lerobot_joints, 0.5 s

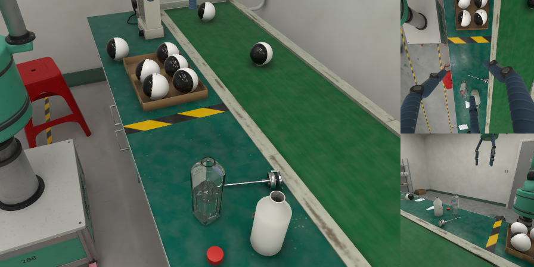R joints -58 8 24 79 0 68 17, 408 606 439, 0 1 -100, -65 76 1, 105. Torso joints 100. Camera 1111 380 689, -70 28 -66, 36 93 1
{"j1.pos": -57.9, "j2.pos": 7.9, "j3.pos": 24.4, "j4.pos": 79.2, "j5.pos": 0.4, "j6.pos": 68.3, "j7.pos": 17.0, "grip.pos": 82, "t1.pos": 99.9}

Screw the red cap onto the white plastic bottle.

{"j1.pos": -49.6, "j2.pos": 15.9, "j3.pos": 24.3, "j4.pos": 73.5, "j5.pos": -0.2, "j6.pos": 66.4, "j7.pos": -37.4, "grip.pos": 72, "t1.pos": 99.8}
